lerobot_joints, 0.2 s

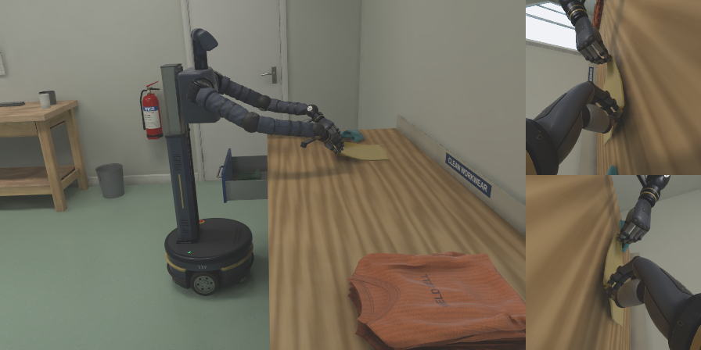R joints 64 33 -68 46 123 -45 -113, 744 -230 840, 60 10 -80, 5 99 16, 0, tips 16 42 122, 21 59 125, 4 55 123, -13 53 122, -28 55 110. L joints 61 7 -57 45 83 -36 -83, 751 -13 840, 60 -9 -79, -7 99 -16, 0, tips 15 -44 121, 21 -59 125, 4 -56 124, -13 -55 122, -28 -57 109. Torso joints 664. Base. Camera 479 -2319 1490, -5 94 -34, 100 4 -4
{"right_j1.pos": 64.4, "right_j2.pos": 33.3, "right_j3.pos": -68.4, "right_j4.pos": 46.2, "right_j5.pos": 123.1, "right_j6.pos": -45.2, "right_j7.pos": -113.4, "right_grip.pos": 0, "right_thumb_x.pos": 16.5, "right_thumb_y.pos": 42.4, "right_thumb_z.pos": 122.4, "right_index_x.pos": 21.1, "right_index_y.pos": 58.9, "right_index_z.pos": 125.3, "right_middle_x.pos": 4.0, "right_middle_y.pos": 54.9, "right_middle_z.pos": 123.4, "right_ring_x.pos": -12.5, "right_ring_y.pos": 53.1, "right_ring_z.pos": 121.8, "right_little_x.pos": -27.7, "right_little_y.pos": 54.7, "right_little_z.pos": 109.5, "left_j1.pos": 61.0, "left_j2.pos": 7.2, "left_j3.pos": -57.4, "left_j4.pos": 44.7, "left_j5.pos": 82.6, "left_j6.pos": -36.4, "left_j7.pos": -83.2, "left_grip.pos": 0, "left_thumb_x.pos": 14.9, "left_thumb_y.pos": -43.9, "left_thumb_z.pos": 121.3, "left_index_x.pos": 21.0, "left_index_y.pos": -59.1, "left_index_z.pos": 125.0, "left_middle_x.pos": 3.9, "left_middle_y.pos": -55.9, "left_middle_z.pos": 123.7, "left_ring_x.pos": -12.7, "left_ring_y.pos": -54.9, "left_ring_z.pos": 121.9, "left_little_x.pos": -27.6, "left_little_y.pos": -56.6, "left_little_z.pos": 109.2, "t1.pos": 664.0, "forward.pos": 0.0, "left.pos": 0.0, "turn_left.pos": 0.0}

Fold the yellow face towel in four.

{"right_j1.pos": 66.6, "right_j2.pos": 37.4, "right_j3.pos": -71.4, "right_j4.pos": 51.8, "right_j5.pos": 126.0, "right_j6.pos": -47.2, "right_j7.pos": -109.3, "right_grip.pos": 0, "right_thumb_x.pos": 17.1, "right_thumb_y.pos": 52.8, "right_thumb_z.pos": 118.4, "right_index_x.pos": 20.4, "right_index_y.pos": 49.6, "right_index_z.pos": 122.0, "right_middle_x.pos": 4.0, "right_middle_y.pos": 54.0, "right_middle_z.pos": 123.0, "right_ring_x.pos": -12.6, "right_ring_y.pos": 53.0, "right_ring_z.pos": 121.8, "right_little_x.pos": -27.7, "right_little_y.pos": 54.5, "right_little_z.pos": 109.5, "left_j1.pos": 61.6, "left_j2.pos": 12.7, "left_j3.pos": -60.2, "left_j4.pos": 54.2, "left_j5.pos": 83.4, "left_j6.pos": -38.5, "left_j7.pos": -75.4, "left_grip.pos": 0, "left_thumb_x.pos": 17.0, "left_thumb_y.pos": -51.7, "left_thumb_z.pos": 118.3, "left_index_x.pos": 20.4, "left_index_y.pos": -50.5, "left_index_z.pos": 122.4, "left_middle_x.pos": 3.9, "left_middle_y.pos": -55.5, "left_middle_z.pos": 123.5, "left_ring_x.pos": -12.7, "left_ring_y.pos": -54.4, "left_ring_z.pos": 121.9, "left_little_x.pos": -27.7, "left_little_y.pos": -56.2, "left_little_z.pos": 109.2, "t1.pos": 664.2, "forward.pos": -0.1, "left.pos": 0.0, "turn_left.pos": 0.0}
